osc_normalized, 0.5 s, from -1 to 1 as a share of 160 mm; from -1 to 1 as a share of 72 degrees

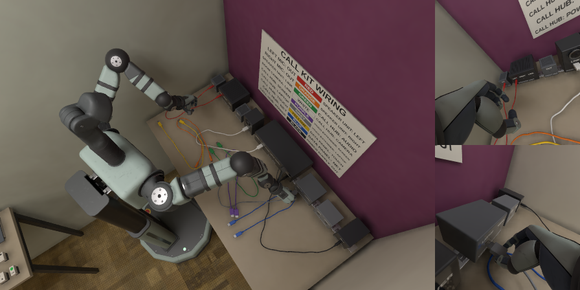R 488 -529 46, 47 -11 -87, -24 -97 -1, 7, tips 13 26 104, 13 53 105, 5 38 53, -9 36 47. L 484 82 204, 7 -19 -98, -94 -34 0, 10, tips 14 -23 91, 15 -55 92, 6 -37 62, -9 -34 55. Base. Camera 66 -592 1411, 26 34 -91, 66 -74 -9

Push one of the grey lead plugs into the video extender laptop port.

[-0.048, 0.011, 0.000, 0.000, 0.000, 0.000, 1.00, -0.007, -0.085, 0.042, -0.019, 0.082, 0.050, 0.000, 0.000, 0.000, 0.000, 0.000, 0.000, -0.002, 0.001, 0.001, 0.000, 0.000, 0.000, 0.74, 0.000, 0.000, 0.000, 0.000, 0.000, 0.000, 0.000, 0.000, 0.000, 0.000, 0.000, 0.000, 0.000, 0.000, 0.000]
